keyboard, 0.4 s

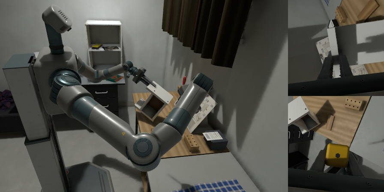R 193 518 748, -16 86 48, 28 50 -82, 42. L 99 615 1230, 80 47 -38, -43 88 19, 16. Base. Camera 909, 2 50 87, 100 -4 0

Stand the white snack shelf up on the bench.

R> d11 f1 s48 i1 e4 j4 x10 L> d21 r1 w3 i8 e12 j13 x16
